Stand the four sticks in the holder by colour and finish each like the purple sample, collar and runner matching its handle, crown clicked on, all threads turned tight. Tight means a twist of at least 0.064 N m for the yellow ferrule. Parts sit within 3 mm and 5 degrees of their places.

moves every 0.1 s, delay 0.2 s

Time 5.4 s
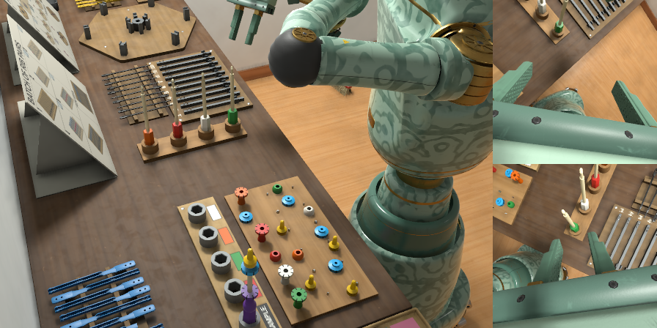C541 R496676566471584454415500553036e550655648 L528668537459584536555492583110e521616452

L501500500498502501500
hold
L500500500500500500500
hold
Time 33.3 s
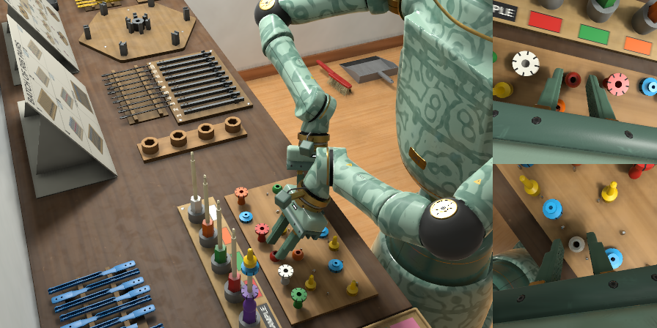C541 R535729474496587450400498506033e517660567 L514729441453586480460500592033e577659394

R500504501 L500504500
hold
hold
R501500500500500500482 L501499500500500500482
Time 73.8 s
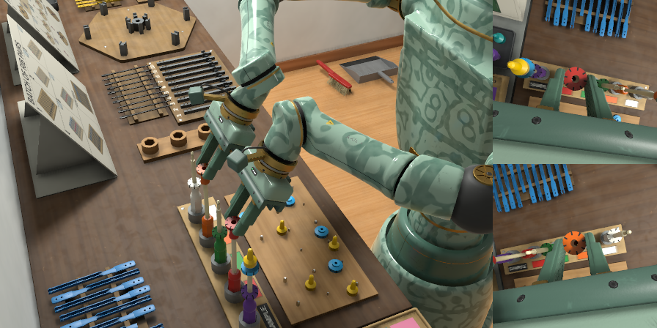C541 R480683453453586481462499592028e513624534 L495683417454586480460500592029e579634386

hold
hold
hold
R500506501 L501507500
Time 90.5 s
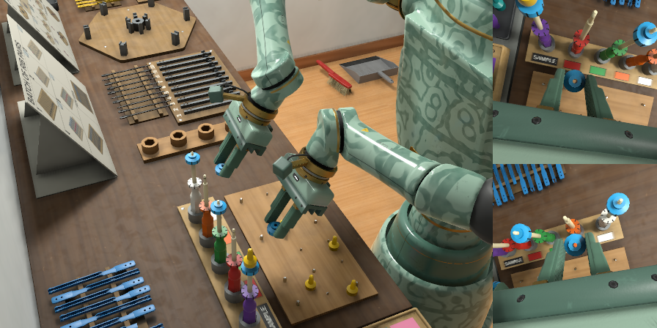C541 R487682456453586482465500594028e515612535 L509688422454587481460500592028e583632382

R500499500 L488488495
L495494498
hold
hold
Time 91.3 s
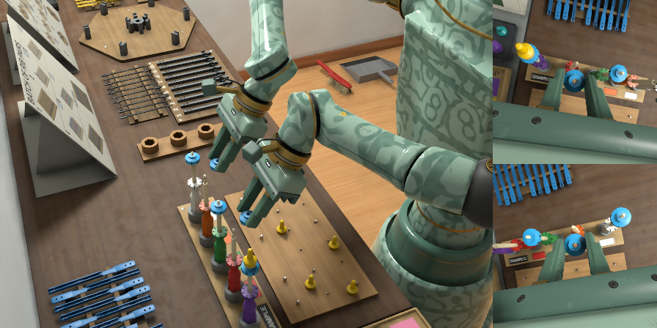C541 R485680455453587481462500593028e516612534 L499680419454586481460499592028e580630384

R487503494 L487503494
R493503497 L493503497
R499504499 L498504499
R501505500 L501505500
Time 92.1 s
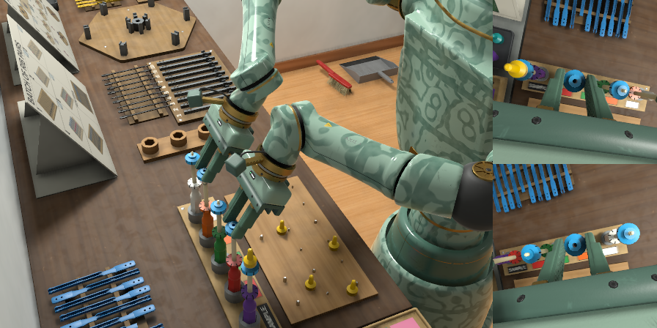C541 R479684453454587481462500593028e515616532 L494684417454586480460500592028e578633386

hold
R501506500 L501506501
R501512501e500503498 L500512501
R500512501 L500512500
R500508500 L501509500
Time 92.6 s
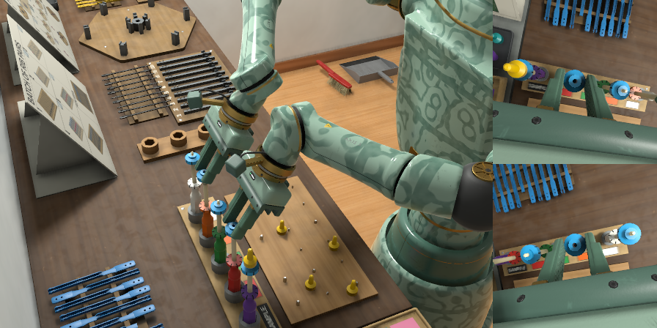C541 R479686452454587481462500593028e515618531 L494686417454586480460499592028e578634386

R501507500 L501508500
R501510501 L501510500
hold
hold
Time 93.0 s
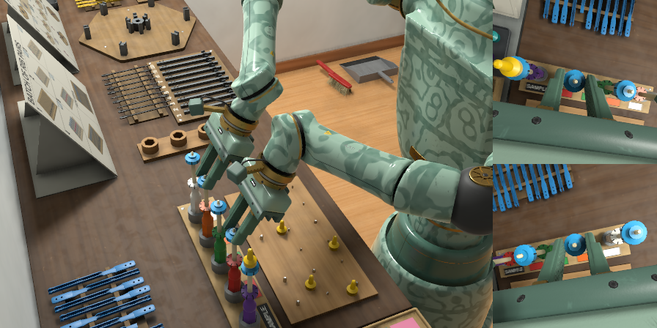C541 R480688452452586481462500593028e515618531 L494688417452586480460499592028e578636386

R499505500 L499505499500500498500
R499501500 L499501499
R499500500 L500500499
hold
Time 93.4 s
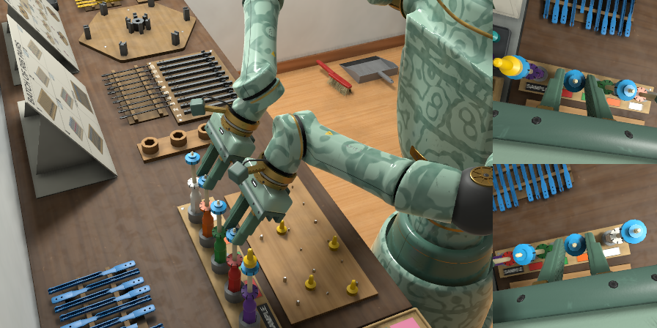C541 R479688453453586481462500593028e515618531 L494688417453586480460500592028e578635386

L501500500
R501500500
R501500500500499500511 L501500500500500500511
hold
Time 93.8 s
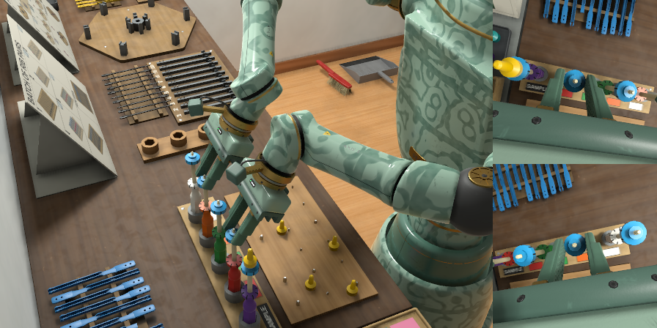C541 R479688452453586481462500593028e515618531 L494688417453586480460500592028e578635386

hold
hold
L500498501
L503494501
L507490501500498499500e500489499
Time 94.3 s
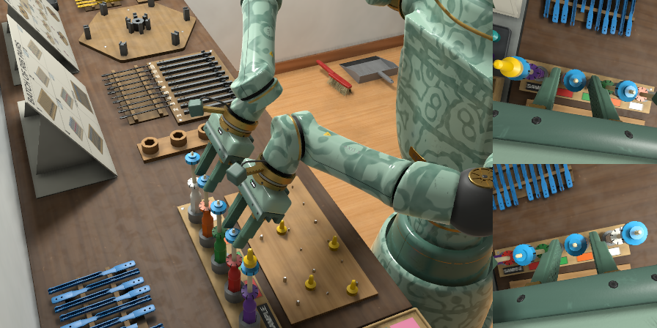C541 R479689452453586481461500592039e515618531 L494689417453586480460500592039e578635386

L513487497501486498500
R501498501 L518486493502472496500
R503494502 L528489490504462495500
R506490503500498499500 L536494488505454494500
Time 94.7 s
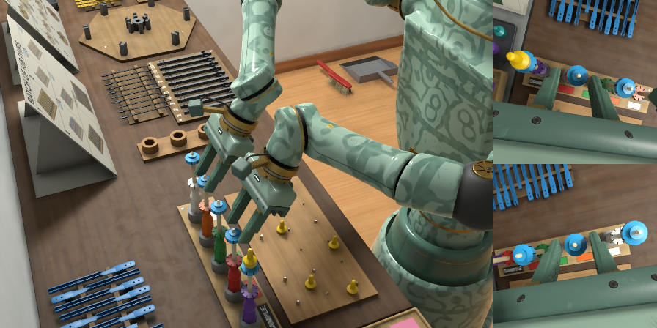C541 R479688452453586481461500592039e515618531 L498684416458587475447499585039e578629387

R513488502502487497500 L540503489506451495500
R520490503504474494500 L540510493506450496500
R529496503506464491500 L538515497507451497500e502485502
R535504502509457491500 L536519500508451498500
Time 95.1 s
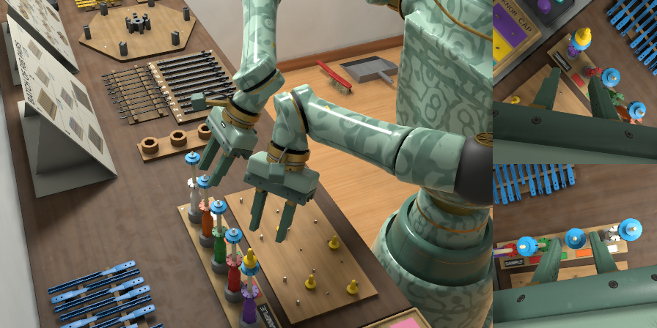C541 R484684453459588477449499586039e514615536 L513684411486592464405498532039e578620388

R537512500511453492500 L534523501508450500500
R535517498512452494500 L531524503507450502500
R533521496513452496500 L529526505507451503500
R529522496514454499500 L527526507506452504500
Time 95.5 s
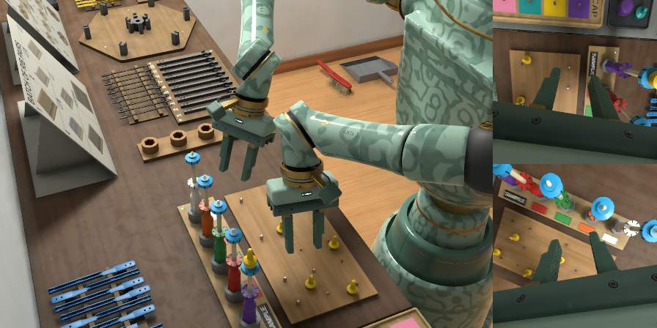C541 R498687454488596474407498536039e514618537 L528693412510596475409498458039e580618386

R526523497514454501500 L526527508505451505500
R523523497512456503500 L524528508504451507500
R517518498509465504500 L521528508502452507500
R512511498506476503500 L520527508501452507500
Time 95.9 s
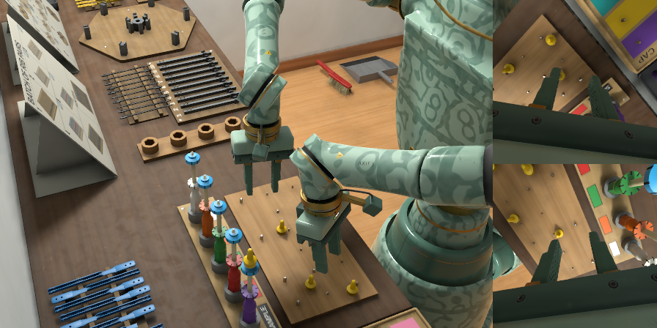C541 R511698452502600492406499466039e517621524 L540705415514599493462499407039e587621380

R506505499503488502500 L520527509500452508500e514513488
R502502500501496501500 L519526509499455507500e513520488
L515520507498464505500e510520491
L510513505498475504500
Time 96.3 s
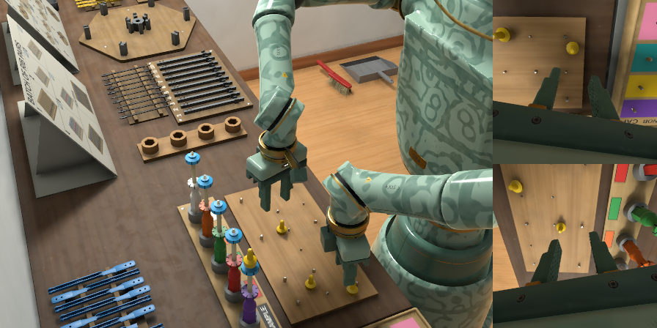C541 R515702452499600500421500439039e519621519 L548718418504600501534500406039e592627375

L505507503499486502500
hold
hold
hold
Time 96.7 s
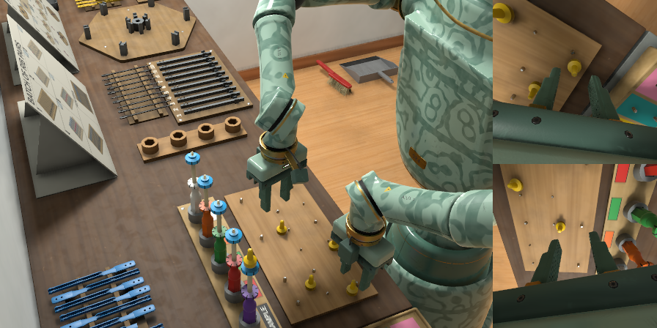C541 R515702452499600500421500439039e519621519 L552723420499600500562500422039e593630374

hold
L501508501500500501492
L500517501
L500520501
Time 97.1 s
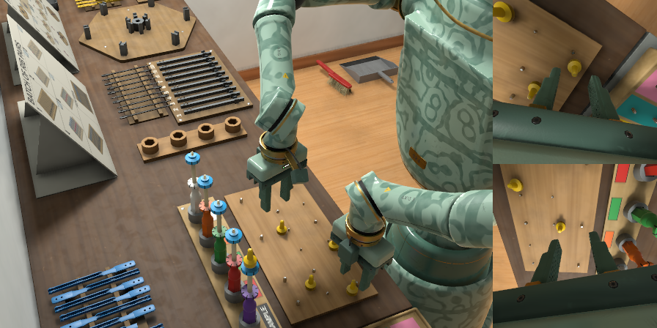C541 R515702452499600500421500439039e519621519 L552724420499600500562500422031e593631374

L500518501
L501513500
L501508500
hold
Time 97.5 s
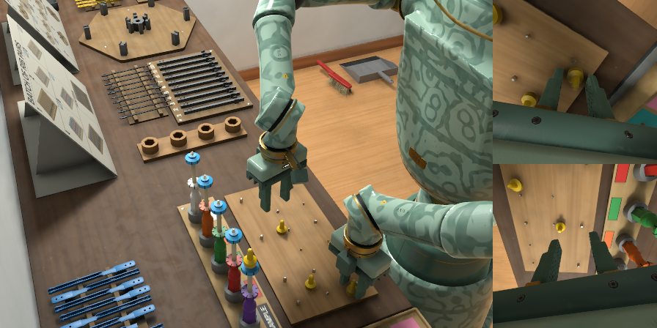C541 R515702452499600500421500439039e519621519 L552732420499600500562500422031e591637375

hold
hold
R501499500500500500493 L501499501500500500483
hold
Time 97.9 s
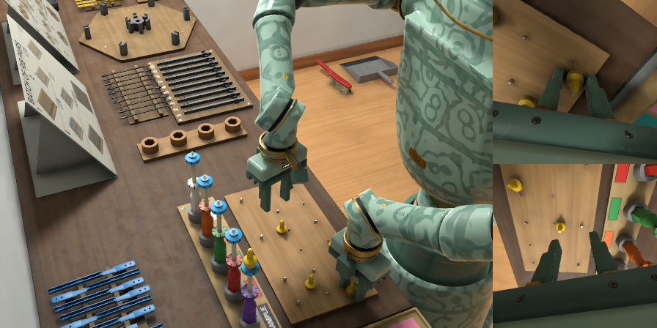C541 R515702452499600500421500439039e519621519 L552733420499600500562501422031e591637375

L500500500
hold
R500500501 L500496500
L500490500
R504502500500499500500 L501483497500497500500
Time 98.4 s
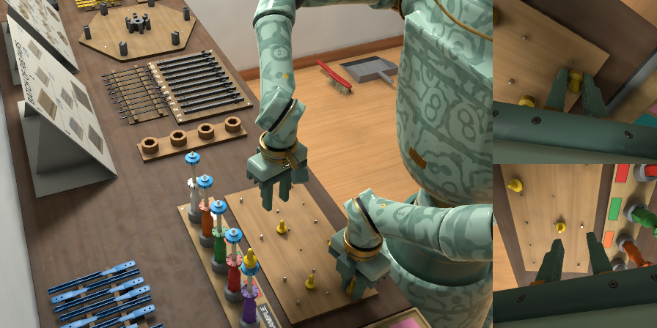C541 R515702452499600500421500439032e519621519 L552733420499600500562500422021e592637375

R511505499500498500500 L502479491500492500500
R520511499500496500500 L504477484500487499500
R530518498500493500500 L505474477500484499500e524488487
R536523498500491500500 L505473472500482500500e529492486
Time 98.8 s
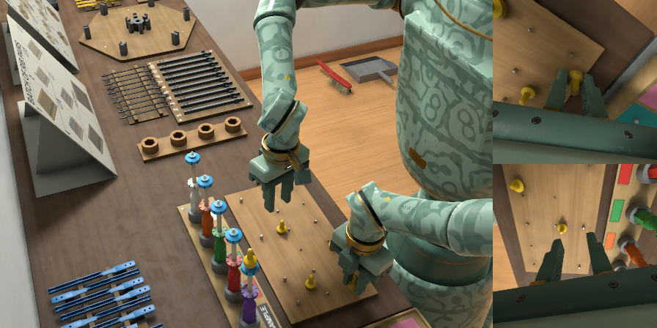C541 R518704451499600500422500437032e519622518 L552725417499600500568501427021e596631372

R539523498500491500500 L505475470500482500500e530490487
R539523498500491500500 L506476470500482499500
R537522498500491500500 L506476471499482499500
R533520498500492499500 L505480474499484500500
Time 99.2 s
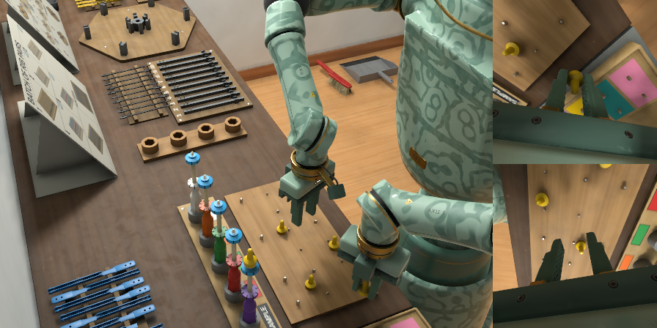C541 R534714450499600501431500427032e522627512 L555714405499600500586501448021e610627366

R523514498500495500500 L503486480500489500500
R514508499499497500500 L502492488500494499500
L501496496
L500499500500499500500
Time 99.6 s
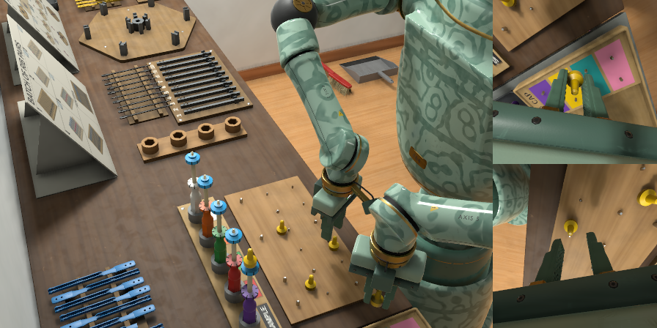C541 R546722449499600501439500421032e524631508 L557706394499600500595501467021e617624364

hold
hold
R500509500
R500518501
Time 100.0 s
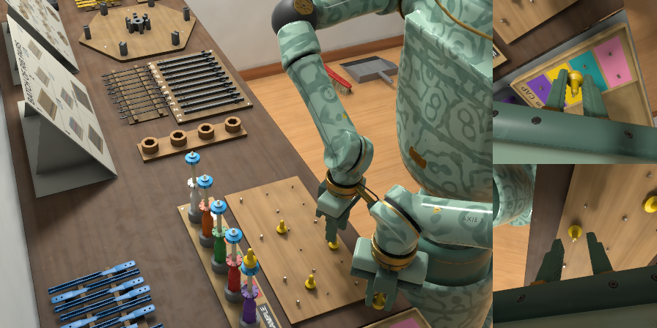C541 R547723449500600500440500420032e524632508 L557706394499600500595501469021e617624364

R500520501
R500518500
R501513500
R500508501
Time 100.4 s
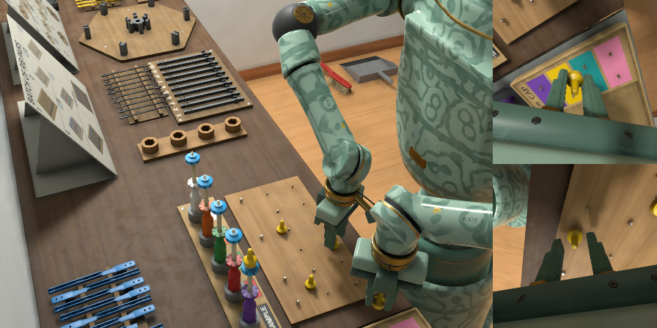C541 R546730449500600500439500420032e525637506 L557706394499600500595501469021e617624364

hold
hold
hold
R501500500500500500483
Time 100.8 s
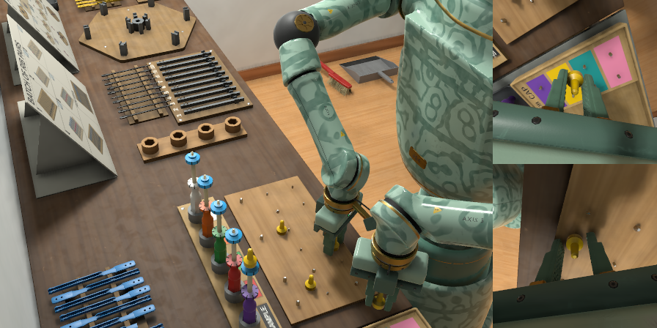C541 R546733449500600500440500420032e525639506 L557706394499600500595501469021e617624364

hold
hold
hold
R500496500
R500489500500500500494
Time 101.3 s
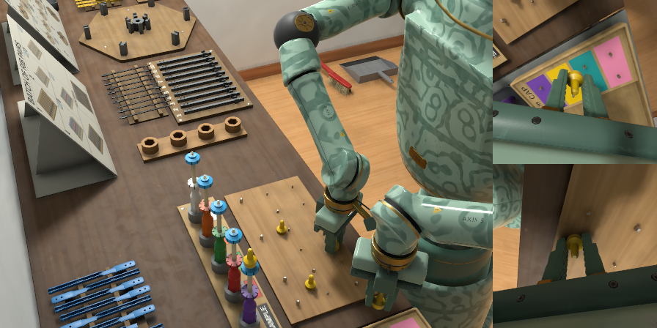C541 R547733449500600500439500420021e525639506 L557706394499600500595501469021e617624364

R496483503500498500500
R488479507500494500500
R479474511501490500500 L496497504
R470469514501487500500 L489493509
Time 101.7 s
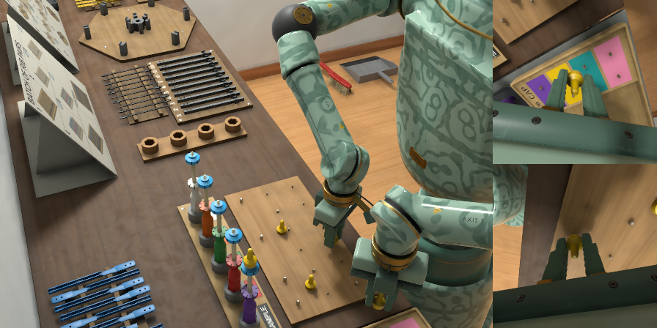C541 R544726451499600500443499418021e523634509 L557706394499600500595501469021e617624364

R466467516500486500500 L480488517
R464467518500485500500 L470484525
R464467518501485500500 L464480530499501500500
R464468518501486500500 L462479531
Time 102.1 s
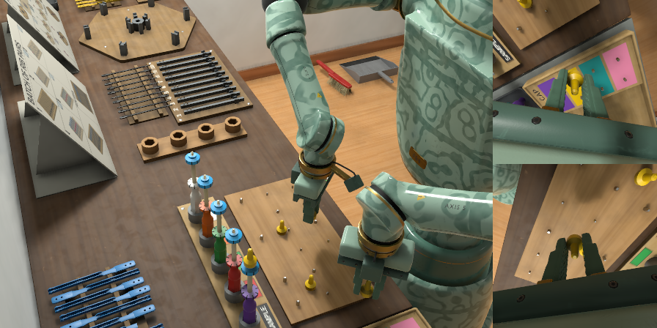C541 R530712457499600500462499407021e518622520 L548701401500600500595500469021e607620368

R464468518500486500500 L462479531
R463468518500485500500 L462480531
R463469518501485500500 L462480531
R463469518501485500500 L462480531
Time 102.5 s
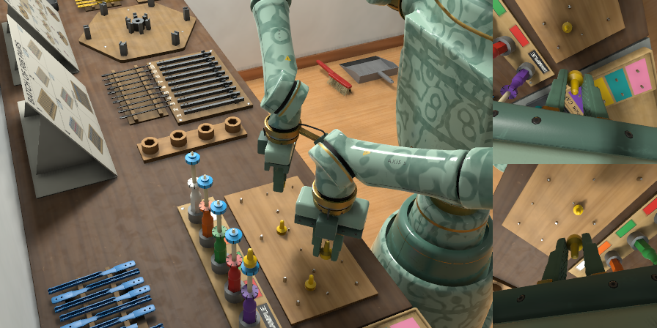C541 R513698466500600500484500401021e516614532 L530692415500600499595500468021e589615379

R463470518500485500500 L462479531500501501500
R463471518500485500500 L462479531
R467475516500487501500 L467482527
R476482512501491501500 L476487520
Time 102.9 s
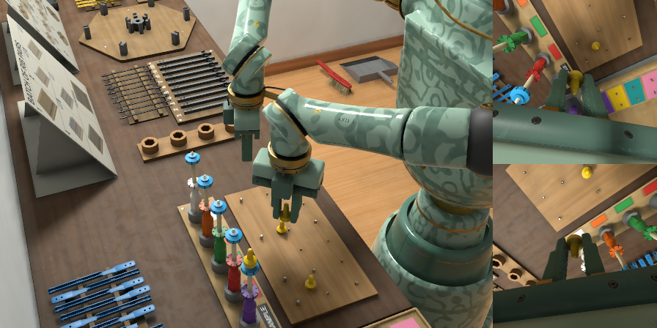C541 R497684474500600500507500400021e516608540 L513683429500600500595500467021e575612395

R486489507501494501500 L486493512
R495495502 L495497504
R500498500500500500500
hold
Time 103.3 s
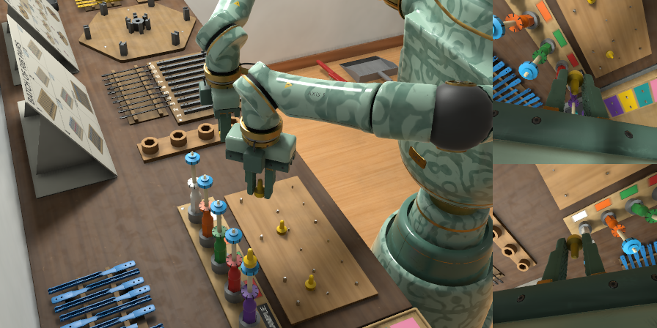C541 R489679477500600501517501401020e516606542 L506679435500600500594500467021e570612403

R501500500
hold
hold
R501500500 L501500499
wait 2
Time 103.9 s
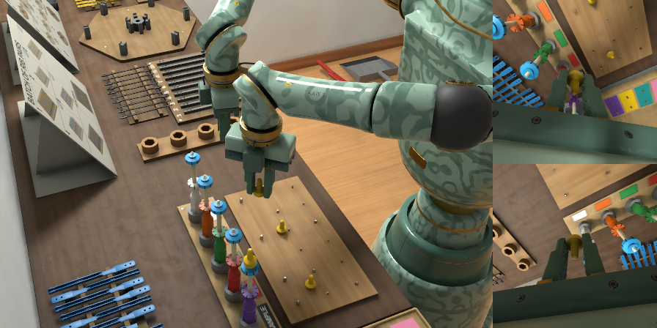C541 R489679477500600500516500401020e516606542 L506679435499600500594500467021e570612402

hold
B501500500
B505500500
R500500500 B509499501
L499500499 B513499501
